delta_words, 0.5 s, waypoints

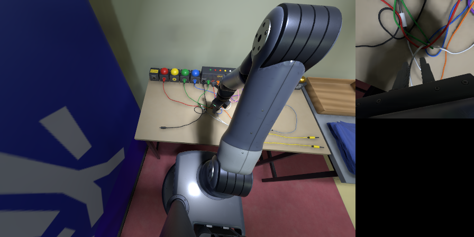R 225 652 404, 0 100 0, 72 0 69, 24. Base. Head 5 62. Camera 729, 0 88 47, 100 0 0

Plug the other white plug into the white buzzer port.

R right 43 down 28 near 38 ccw 12 close 5
